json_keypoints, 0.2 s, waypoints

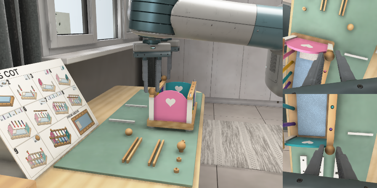R 541 -189 160, 0 0 -100, 100 -8 0, 31. L 541 82 160, -1 0 -100, 93 38 -1, 31. Base. Camera 343 985 374, 25 -94 -24, -97 -25 0
{"right": {"points": [540.7, -188.7, 280.2, 515.3, -186.8, 160.2, 566.4, -190.9, 160.3]}, "left": {"points": [541.4, 82.4, 280.5, 564.5, 91.9, 160.3, 517.0, 72.5, 160.6]}, "base": [0.0, 0.0, 0.000]}

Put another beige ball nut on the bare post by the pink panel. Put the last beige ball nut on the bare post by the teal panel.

{"right": {"points": [540.6, -188.3, 295.2, 510.7, -186.1, 175.2, 570.8, -191.0, 175.2]}, "left": {"points": [541.6, 81.8, 293.5, 568.8, 93.0, 173.3, 512.9, 70.2, 173.7]}, "base": [0.0, 0.1, 0.000]}
